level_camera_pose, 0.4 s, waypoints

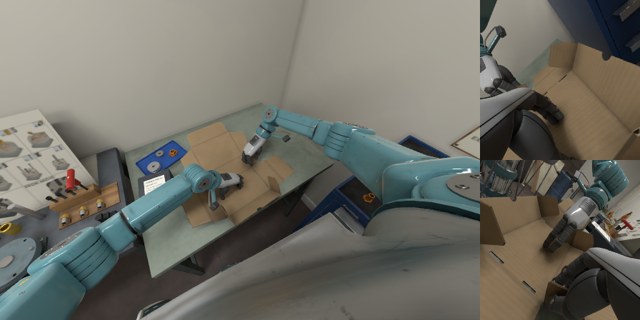R 51 576 438, -1 100 -2, -83 -2 -56, 0, tips 16 37 124, 25 49 125, 5 51 125. L -35 598 302, 0 100 0, -78 0 -62, 66, tips 15 -6 125, 21 -86 125, 4 -89 125. Base. Head -26 52. Camera 615, 0 79 62, 100 0 0
R513644359499600498417498444000t500500500i500500500m500500500 L491649326500600500422500438066t500500500i500500500m500500500 B500500500 E500500

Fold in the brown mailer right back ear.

R515646354482594528416500445000t501523490i495486493m500491495 L491652325500600500422500438068i500499500
